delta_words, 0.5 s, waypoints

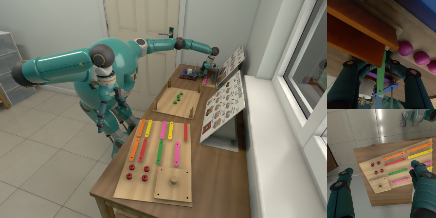R -182 415 537, 0 100 0, 39 0 92, 126, tips 0 -75 146, 12 74 147, -12 74 147. L 355 644 1461, -30 95 9, 13 13 -98, 13, tips 0 16 145, 12 -15 146, -12 -15 147. Base. Camera 666, 2 57 82, 100 -3 0

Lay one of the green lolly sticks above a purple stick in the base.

R right 0 L left 1 up 125 tipnear 6 tipright 18 close 13t500492497i500507498m500507498 B500500500
